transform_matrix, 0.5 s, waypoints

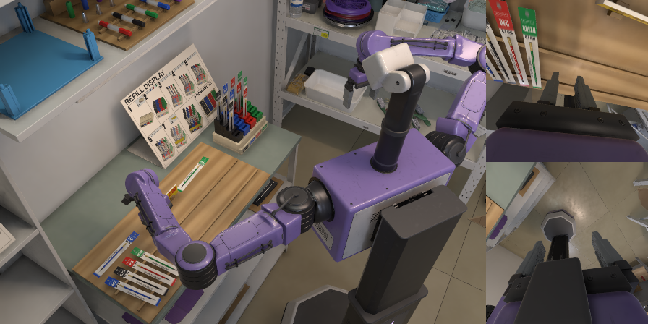R 383 -182 297, 0 0 -100, 0 -100 0, 94. L 325 544 78, -18 -14 -97, 59 -81 1, 32. Base. Camera -520 662 1265, 62 -28 -73, -43 -90 -1
right matrix: 1.000 0.001 0.001 0.383 0.001 -1.000 0.002 -0.182 0.001 -0.002 -1.000 0.297; gripper: 0.094
left matrix: 0.788 0.589 -0.180 0.325 0.572 -0.808 -0.141 0.544 -0.229 0.009 -0.973 0.078; gripper: 0.032
base: 0.000 0.000 0.000

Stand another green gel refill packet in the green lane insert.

left matrix: 0.723 0.605 -0.335 0.280 0.549 -0.796 -0.254 0.606 -0.420 0.000 -0.907 0.050
